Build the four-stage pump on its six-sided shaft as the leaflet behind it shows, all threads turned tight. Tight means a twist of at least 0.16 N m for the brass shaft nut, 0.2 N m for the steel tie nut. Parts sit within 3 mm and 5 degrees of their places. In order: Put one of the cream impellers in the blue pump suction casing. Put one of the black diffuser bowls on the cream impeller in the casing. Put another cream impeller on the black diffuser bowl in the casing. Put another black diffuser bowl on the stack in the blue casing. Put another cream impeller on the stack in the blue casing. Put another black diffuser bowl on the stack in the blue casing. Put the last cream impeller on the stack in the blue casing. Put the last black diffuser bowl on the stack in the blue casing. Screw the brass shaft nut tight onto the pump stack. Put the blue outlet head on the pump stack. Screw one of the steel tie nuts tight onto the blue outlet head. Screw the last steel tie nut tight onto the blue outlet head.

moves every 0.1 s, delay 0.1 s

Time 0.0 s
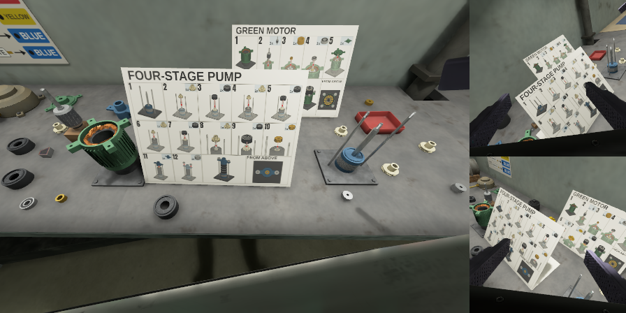C552 R555520299446548569579503561128e630552247 L428520293563527573571519432128e366568215

hold
R500497500 L500497500
R500491500e500491500 L500491500e500491500
R500483500e500484500 L500483500e501484500
R500477500e500477500 L500477500e500477500
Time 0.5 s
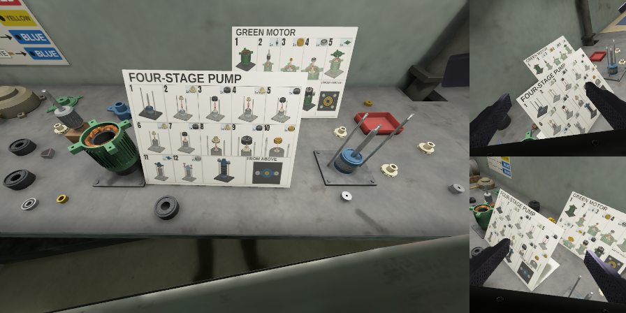C552 R555520299446548569579503561128e631552247 L428520293563527573571519432128e365569215

R500474500e501473501 L500474500e498473500
R500474500e501474501 L500474500e498474500
R500477500e500477500 L500477500e499477500
R500480500e500480500 L500480500e500480500
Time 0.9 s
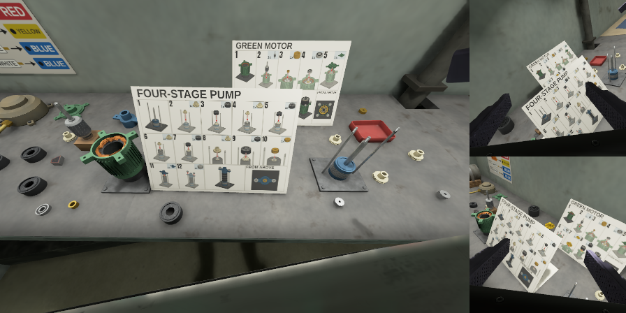C552 R555518299446548569579503561128e631550247 L428519293563527573571519432128e365566215

R500482500e500482500 L500482500e501482500
R500487500e499487499 L500486500e503488500
R500494500e499495498 Le504495500
hold
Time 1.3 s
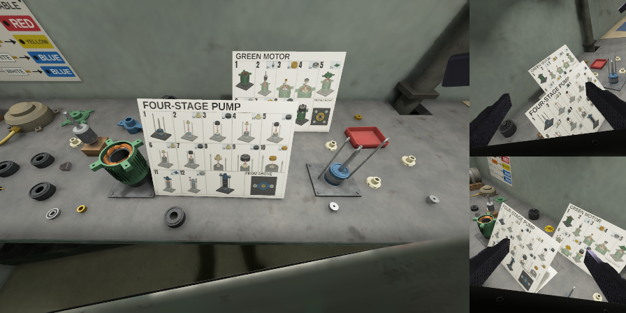C552 R555519299446548569579503561128e631551247 L428519293563527573571519432128e365567215

hold
hold
hold
R506505504499503500460
R514511509498506499460
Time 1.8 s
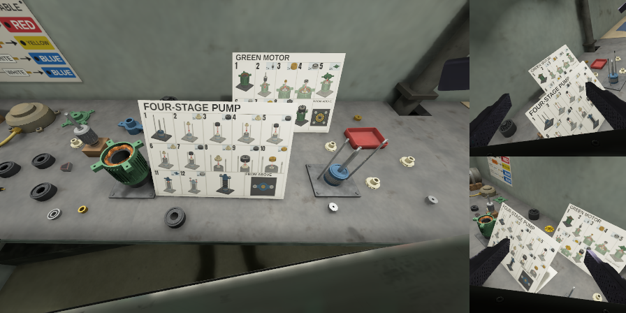C552 R555520299446548569579503561128e630552247 L428520293563527573571519432128e366568215

R523519515497509499460
R531525519496511499500
R536529522495514498460
R538530523494515498460
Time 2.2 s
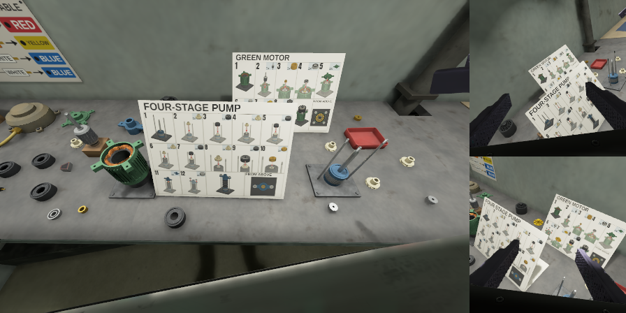C552 R564528305455552573586504551088e629560245 L428520293563527573571519432128e366568215

R539531524494515498470
R540531524495516498500e494515485
R540531523495516497500
R540531523495516497500
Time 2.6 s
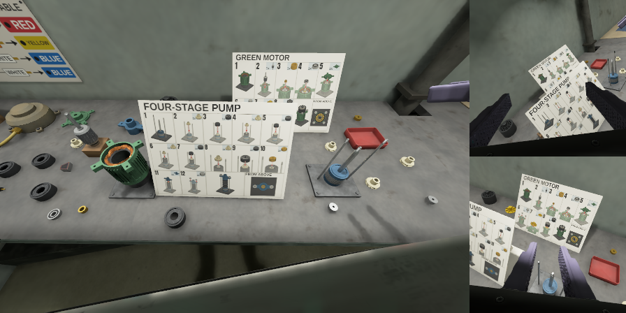C552 R581542315473559576595506530038e625568239 L428520293563527573571519432128e366568215

R540532522495516498500
R540532521495516498500
R540532520495516498500
R540533519494516498500
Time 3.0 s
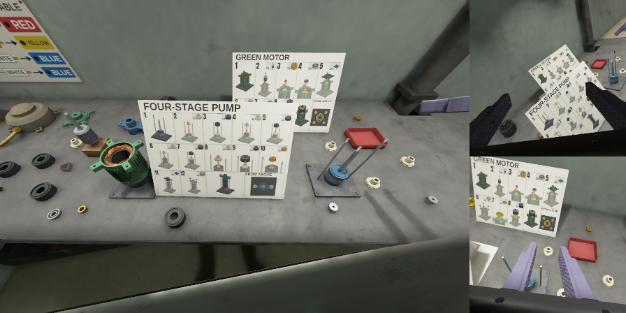C552 R599556325492566575600505507038e623572234 L428520293563527573571519432128e366568215

R539534518494516498500e502495492
R539534518495516498500
R538535516495516500500
R538535515495515501500
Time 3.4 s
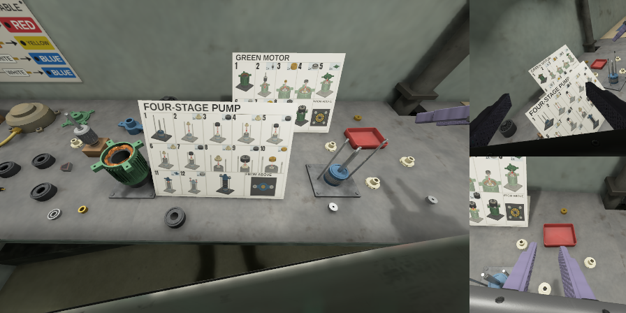C552 R616571333510572568599502483038e624571231 L428520293563527573571519432128e366568215

R538536514496515502500
R537536513496516502500
R536537512495516502500
R536537512495516502500
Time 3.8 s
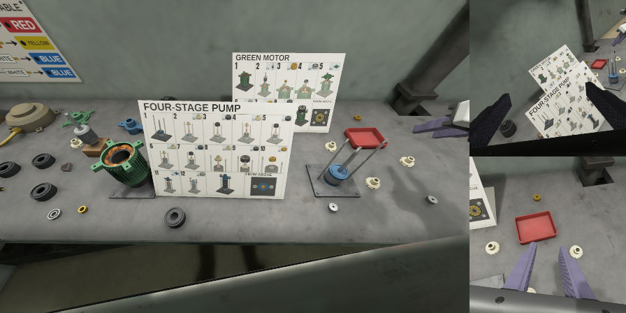C552 R632587338522578559592503461038e625569233 L428521293563527573571519432128e366568215

R536537511496515501500
R536536510496515501500e506486515
R533535510496514502500
R530532509496513502500
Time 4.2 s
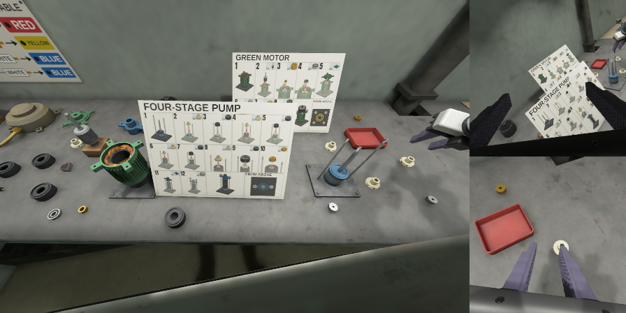C552 R646602342531582548582502443038e627565238 L428521293563527573571519432128e366568215

R524524507497511501500
R517515505499507500500
R509507503500504500500
hold
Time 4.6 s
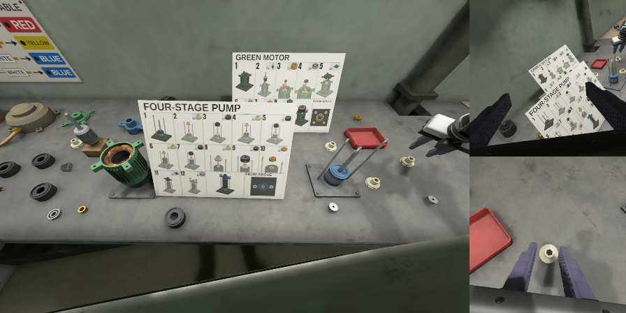C552 R657615345537586537571500430038e628559246 L428520293563527573571519432128e366568215

hold
hold
R502507500
R504516501
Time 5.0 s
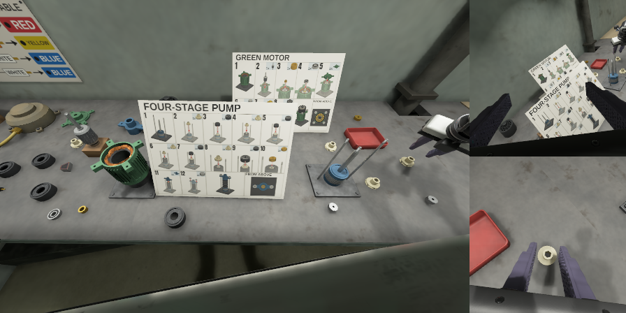C552 R659616346537586536569500428038e629559247 L428520293563527573571519432128e366568215

R503522501
R502523501
R501520500
R501515500
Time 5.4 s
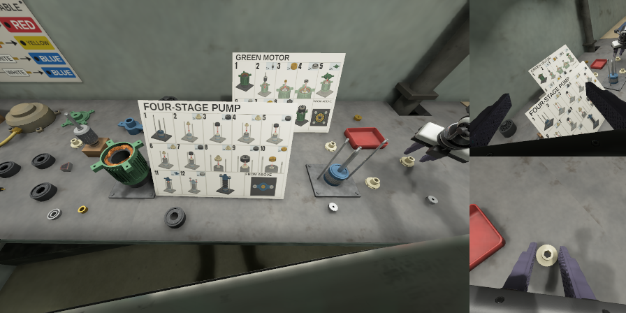C552 R660624346537586536569500428038e628561247 L428520293563527573571519432128e366568215

R500508500
hold
hold
R500500500500500500462
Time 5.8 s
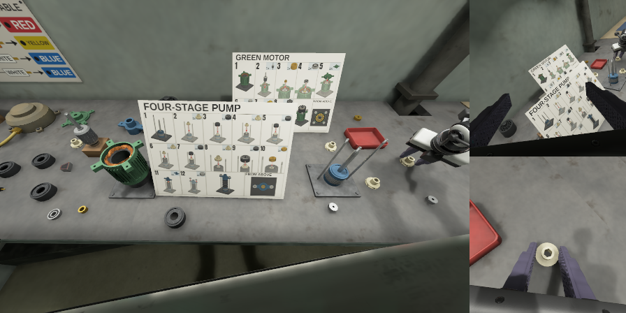C552 R660628346537586536569500428038e627563247 L428520293563527573571519432128e366568215

hold
hold
hold
hold
hold
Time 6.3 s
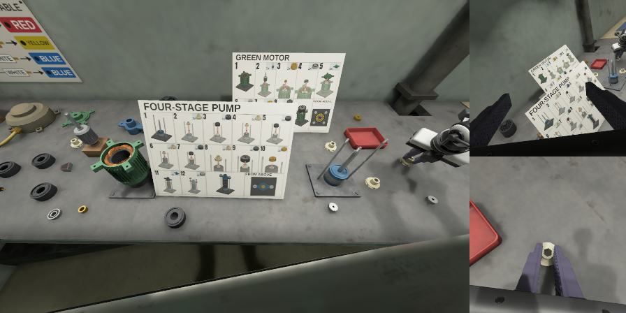C552 R660628346537586536569500428019e627563247 L428520293563527573571519432128e366568215

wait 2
R500491500
R498481500
R491470499500498500500
R482464499500496500500
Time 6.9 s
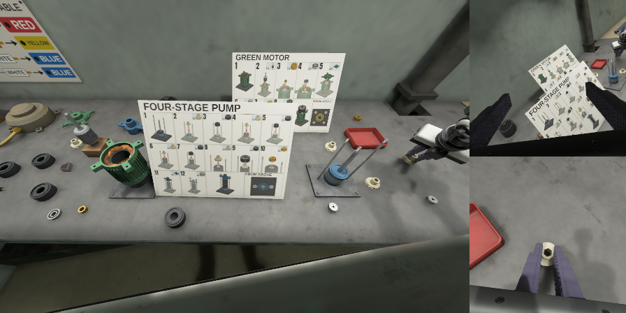C552 R659623346537586536570500428019e628561247 L428520293563527573571519432128e366568215

R470465498500493501500
R459469497499490501500
R454474496499489500500
R452476496500489500500
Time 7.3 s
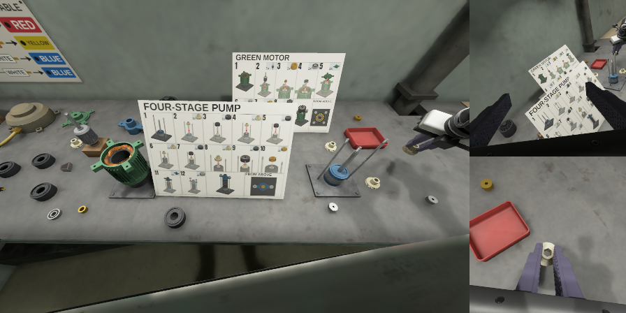C552 R647609345533586540576500435019e629559244 L428520293563527573571519432128e366568215

R451477496500489500500
R451477496499489501500
R451476496499489501500
R451476496500489501500
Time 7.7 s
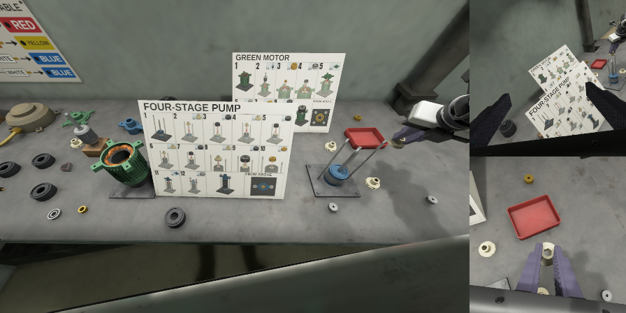C552 R624597343526586545587500451019e629558243 L428520293563527573571519432128e366568215

R451476497500489501500
R451477496500489500500
R451476496500489500500
R451476496500488501500
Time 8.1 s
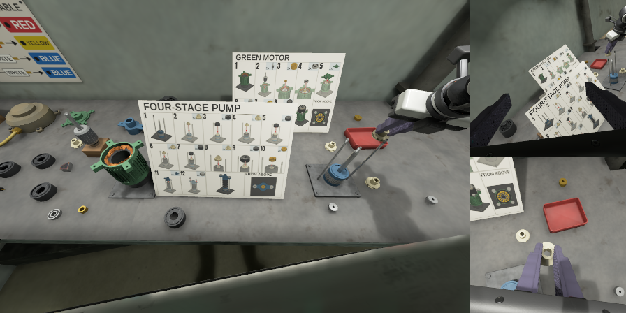C552 R605588342519585548593500463019e630551248 L428520293563527573571519432128e366568215

R451476496499488501500
R451476496499488501500
R451476496500488501500e493447514
R451476496500488501500
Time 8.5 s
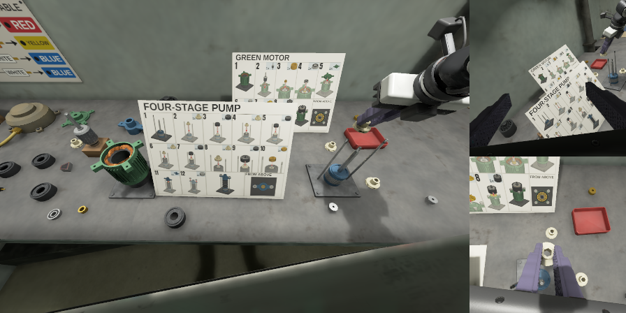C552 R581576340510586551598499482019e631530255 L428520293563527573571519432128e366568215

R453477496500489501500
R457478497500490501500
R466483498500492502500
R477489499500494502500
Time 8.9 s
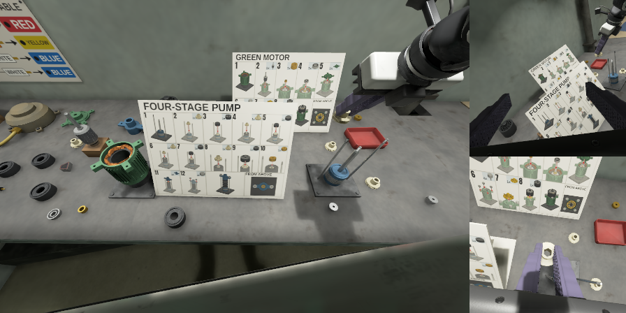C552 R564568338503586552600499496019e624508261 L428520293563527573571519432128e366568215

R488494500
hold
hold
hold
hold
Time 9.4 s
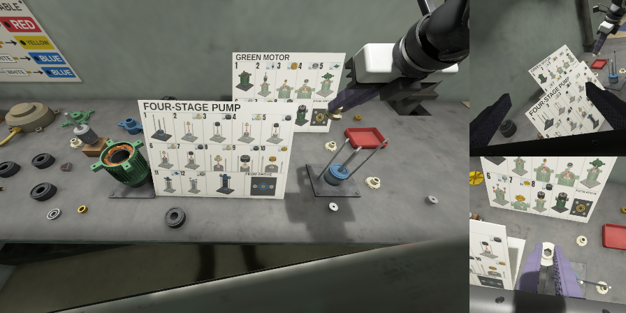C552 R558565338499586552600501501019e622504262 L428520293563527573571519432128e366568215

B500500499
B500500491
B500500475
R501500500 B500500458
R502500499 L501500501 B500500445
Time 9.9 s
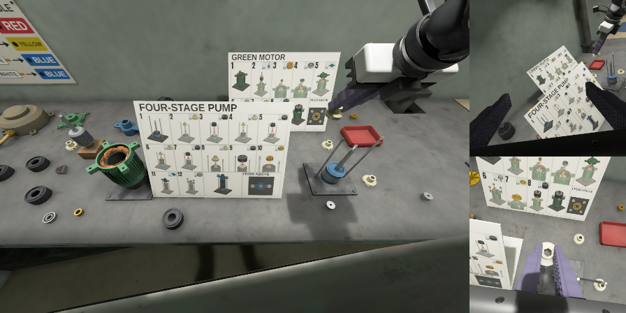C552 R558565338499586552600500501019e622504261 L428520293563527573571519432128e366568217

B500500437
B500500435
B500500439
B500500448
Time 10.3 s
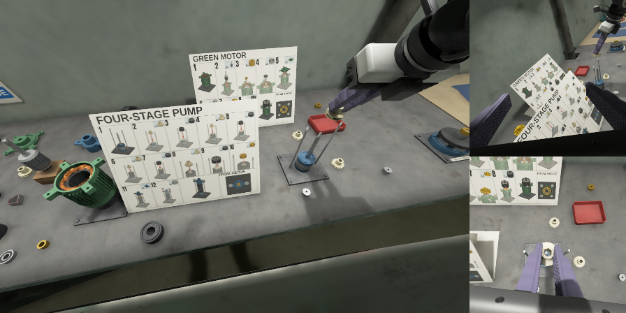C552 R558565338499586552600501501019e622504262 L428520294563527573570519432128e366568215

B500500461
B500500478
R499500501500500499500
R498500501 L499500499
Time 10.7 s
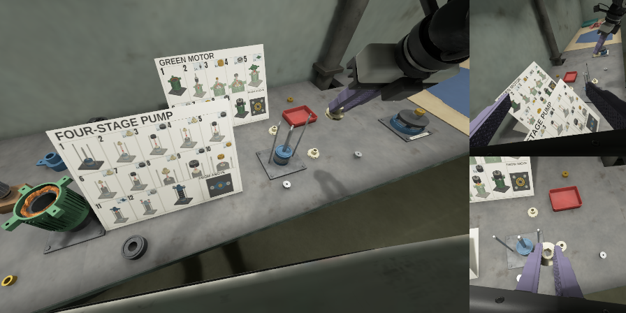C552 R558565338499586552600501501019e622505261 L428520294563527573570519432128e365568215

hold
hold
hold
R493502502500502500500
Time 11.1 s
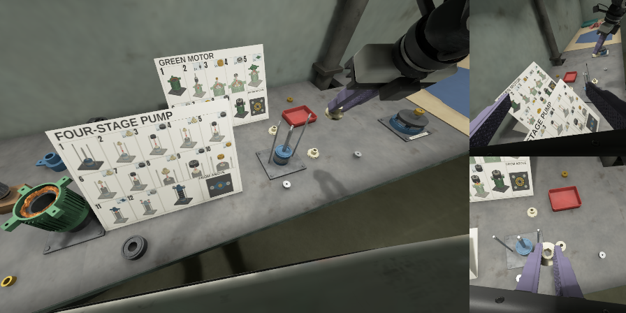C552 R558565338499586552600500501019e621503263 L428520293563527573571519432128e366568215

R485505505500504500500
R476508507500506500500
R472510508500507500500
R475510507500506500500
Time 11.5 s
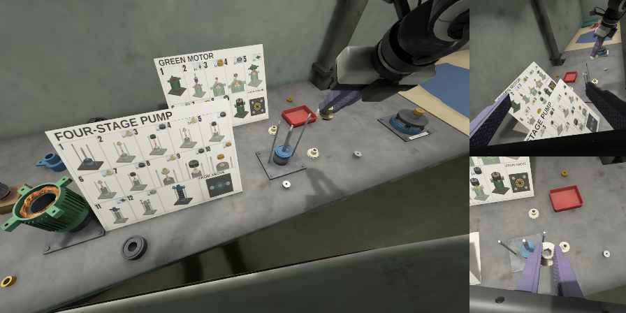C552 R552567340503586552600500496019e614495268 L428520293563527573571519432128e366568215

R481507505500504501500
R490503503501502501500
R497501501
hold
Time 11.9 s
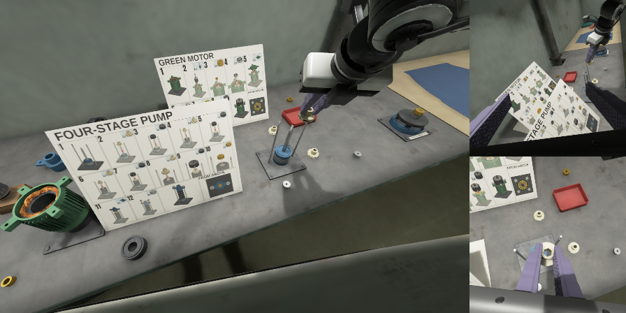C552 R543570342506585552599500488019e603488276 L428520293563527573571519432128e366568215

hold
R497505505499503500500
R494512510499505500500e488504518
R492519514500507500500e487514527
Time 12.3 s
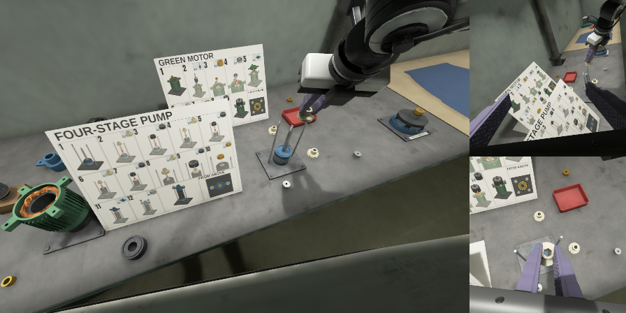C552 R543571343507586551599500487019e602488278 L428520293563527573571519432128e365568215

R492523515500508500500e487519530
R495526510500505500500e490517523
R498526503e495512513
R500521500
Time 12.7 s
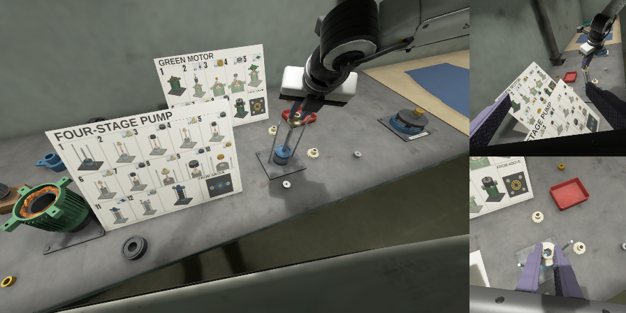C552 R540581348512586549597499477019e596495289 L428520293563527573571519432128e366568215

R500516500
R500513499
R500511499
R500507499
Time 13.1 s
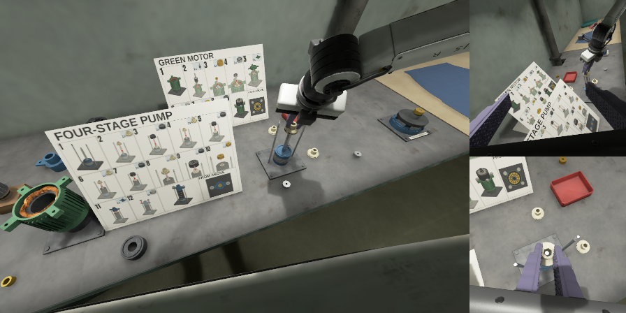C552 R540588349512586550597500477019e595497292 L428520293563527573571519432128e366568215

hold
hold
R500509500
R500519500
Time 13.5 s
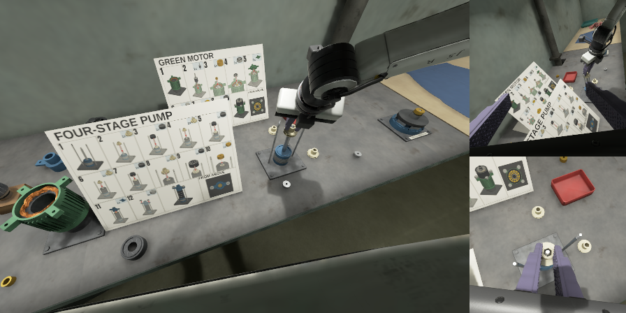C552 R540590348512586550597500477019e595498292 L428520293563527573571519432128e366568215

R500529500
R500534500
R501534499
R501531499
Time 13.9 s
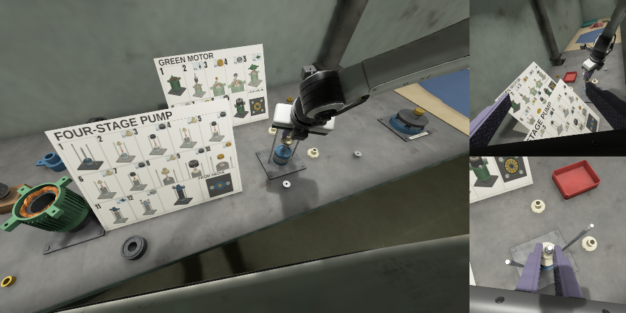C552 R540602349512586550597500477019e592503297 L428520293563527573571519432128e366568215

R501523499
R500515499
R500507499
hold
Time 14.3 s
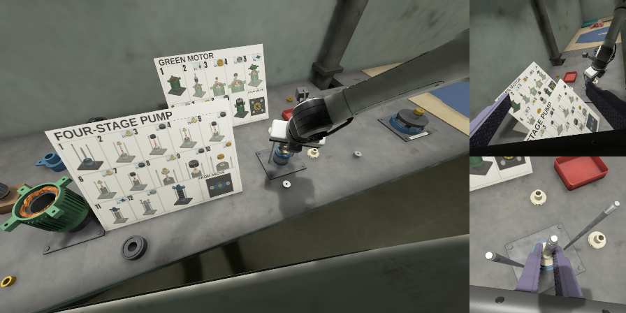C552 R540612348512586550597500478019e590508301 L428520293563527573571519432128e366568215

hold
R501500499500500500510
hold
R501499500
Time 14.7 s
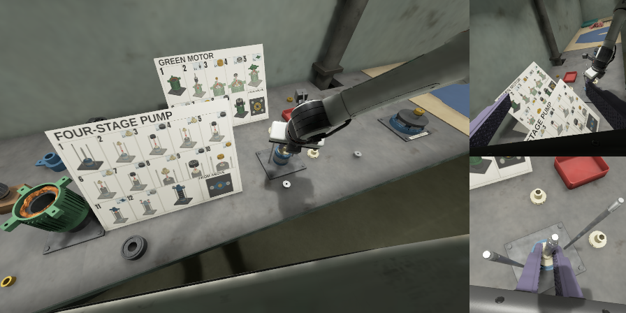C552 R540612348512586550597500478019e590509301 L428520293563527573571519432128e366568215

R500499500
hold
hold
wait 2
R499492496 L492505499499497499460
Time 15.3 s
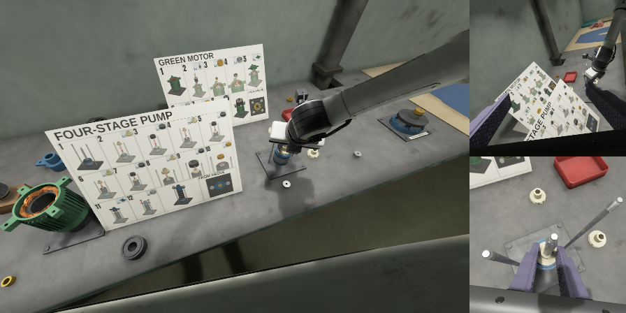C552 R540612348512586550597500477029e590509301 L428520293563527573571519432128e366568215

R498484491 L481511498498493499460
R496474485 L470517497496489498460
R496466480 L461521496495486497500
R501460478e514481481 L455525495494484497460
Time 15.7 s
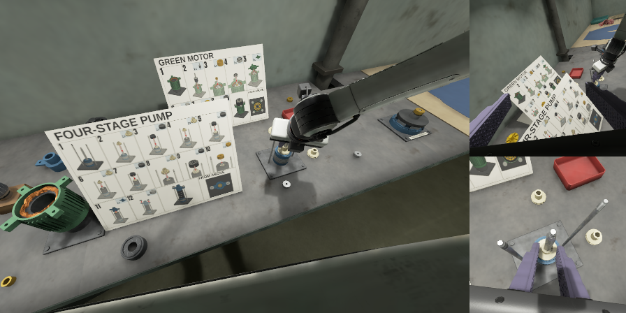C552 R539606345512586550597500478029e591504299 L421524293556528578577515438125e369574214

R508459479 L453527495494483497481
R524465486500501500500 L452528495494482497500
R538472494501502499500 L451528494493482497500
R545476498 L452527494493482496500
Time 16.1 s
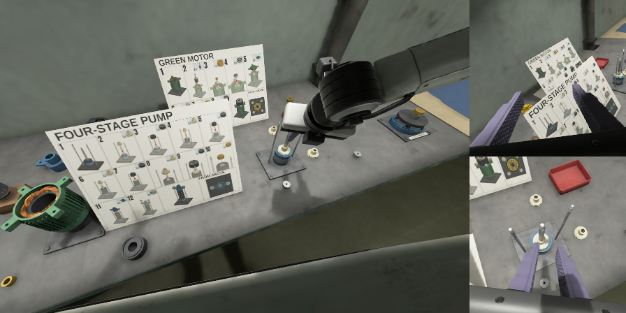C552 R541591337511585551598500478029e601498288 L403535291540531586589507456084e378586209

R547478499501501499500 L451528494493482496500
R548479500502501499500 L450528493493482497500
R548479500502502499500e539544458 L451528493494482497500
R548479500 L451528493494482497500
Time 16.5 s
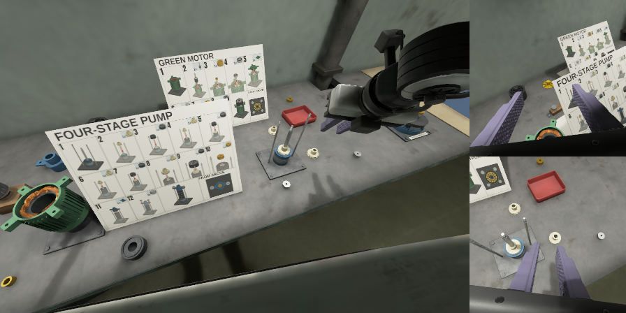C552 R563579336513584553597500476029e620507268 L379548288516539591599497484084e385592204

R548479500501502499500 L451528493493482497500
R545480500 L451528492493482497500
R541483499501501498500 L451528492494481497500
R532487499501501498500 L451528492494481496500
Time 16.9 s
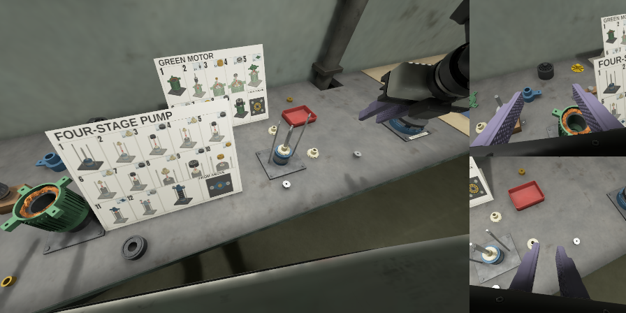C552 R582569335513583554597501475029e631532254 L357561284494547588599492511084e389594200

R523491500501502499500 L451527491494482496500
R513495501 L451527491494482497500
R505499500500501499500 L451527491494482497500
R501500500 L452528491494482497500
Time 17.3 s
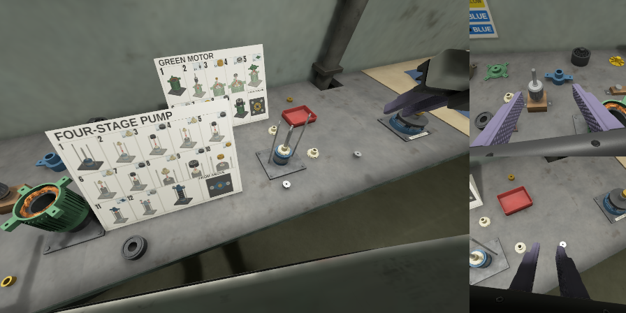C552 R593565335514582555596501474029e631544251 L336573281475556579592488538084e390594197

L452528490494481497500
L452527490494481497500
L452526490494482497500
L452527490494482497500
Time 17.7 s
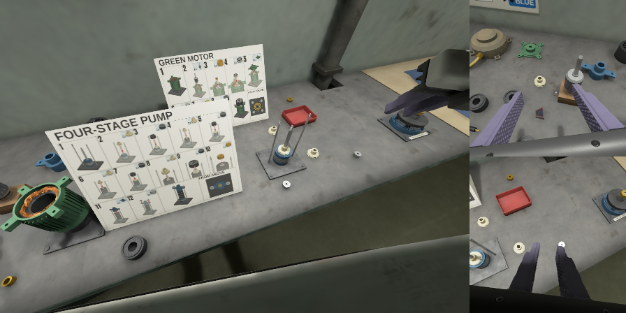C552 R593565335515582555596500473029e631543251 L318584277460564566579488560084e387592198

L453527490494482497500
L453526490494482497500
L453526490494482497500
L453526490494482497500
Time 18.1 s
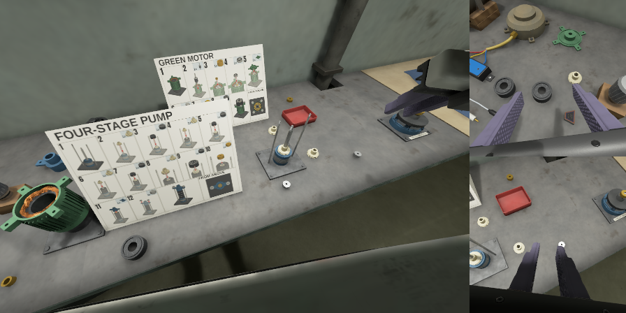C552 R593565335515582555596500473029e631543251 L294598271448573545557491581084e381587202

L454526490494482497500e477475513
L457524491495483497500e474465508
L460522491495484498500e474460510
L468516492496487499500e481468515
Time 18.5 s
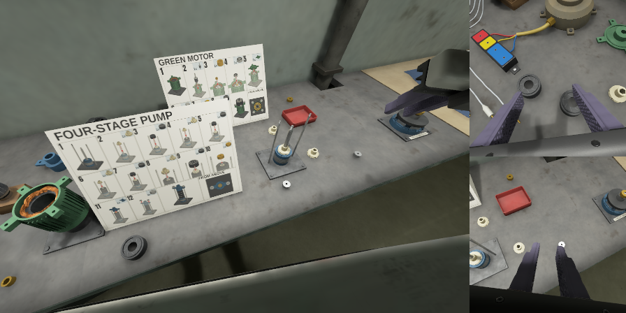C552 R593565335515582555596500473029e631543251 L275611267444579524534496594084e371576207

L478510493498491500500e487479515
L488503497499496500500e494488508
L495499499
L499499500
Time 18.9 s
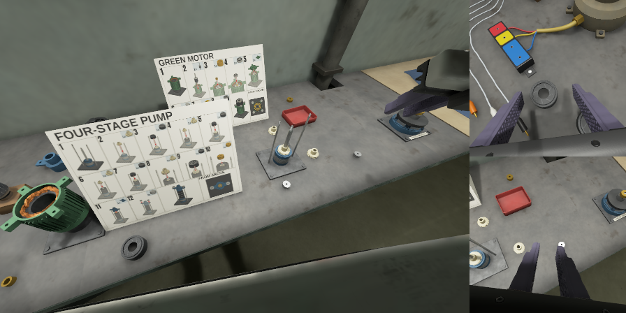C552 R593565335515582555596500473029e631543251 L265616264443581512520500598084e365566213

hold
L499501500
L494506498500501501500
L490512496500502501500
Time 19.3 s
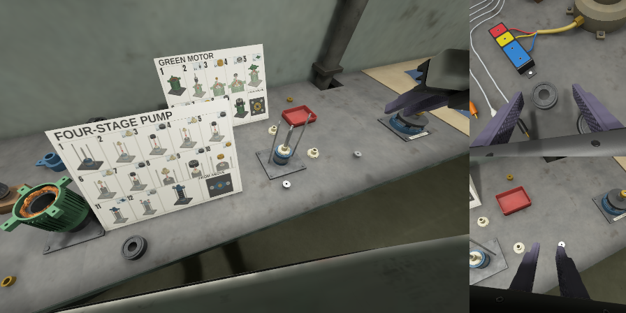C552 R593565335515582555596500473029e631543251 L265616264443581512521500598084e365565213

L491520496500502500500
L494524498500502500500
L496521499
L498515499
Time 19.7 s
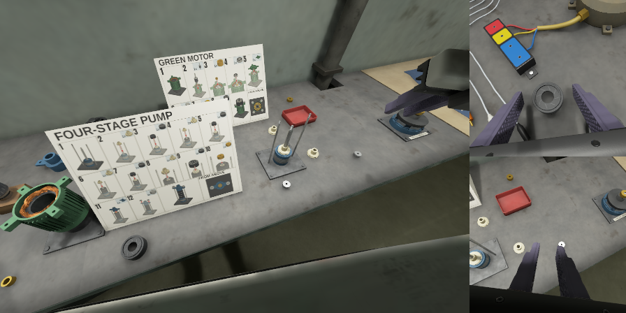C552 R593565335515582555596500473029e631543251 L261624263443581514523500597084e365566216

L500508500
hold
hold
L500500500500500500460
